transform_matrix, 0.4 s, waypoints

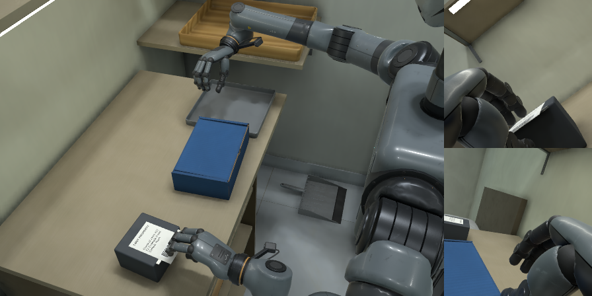R 624 -308 161, -10 60 -79, 48 72 49, 30, tips 17 23 124, 26 70 125, 6 70 125, -15 71 121. L 468 188 77, 78 -1 -62, -62 2 -78, 28, tips 17 -25 123, 26 -69 125, 6 -69 124, -15 -70 121. Base. Camera 145 615 880, 32 -65 -68, -91 -41 -4
right matrix: -0.869 0.485 -0.096 0.624 0.336 0.722 0.605 -0.308 0.362 0.494 -0.791 0.161; gripper: 0.030; thumb: 0.017 0.023 0.124; index: 0.026 0.070 0.125; middle: 0.006 0.070 0.125; ring: -0.015 0.071 0.121
left matrix: -0.015 -0.622 0.783 0.468 -1.000 0.015 -0.007 0.188 -0.007 -0.783 -0.622 0.077; gripper: 0.028; thumb: 0.017 -0.025 0.123; index: 0.026 -0.069 0.125; middle: 0.006 -0.069 0.124; ring: -0.015 -0.070 0.121
base: 0.000 0.000 0.000

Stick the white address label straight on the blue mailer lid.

right matrix: -0.869 0.485 -0.096 0.624 0.335 0.722 0.605 -0.308 0.363 0.494 -0.790 0.161
left matrix: -0.016 -0.625 0.781 0.484 -1.000 0.015 -0.008 0.187 -0.007 -0.781 -0.625 0.077; index: 0.025 -0.069 0.124
